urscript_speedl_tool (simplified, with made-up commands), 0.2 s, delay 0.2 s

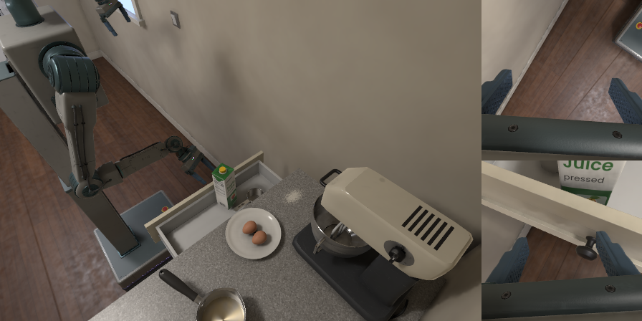R -193 950 789, 66 70 -27, -38 0 -93, 76. L -621 513 1409, 26 96 10, -37 19 -91, 110. Camera 1053, -3 74 68, 100 4 0

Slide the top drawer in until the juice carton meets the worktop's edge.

right: speedl(in_tool([0.059, 0.046, 0.059, -0.01, 0.00, -0.01]), a=5)
right: rq_move(93)
left: speedl(in_tool([-0.006, 0.000, -0.001, 0.00, 0.00, 0.00]), a=5)
left: rq_move(0)
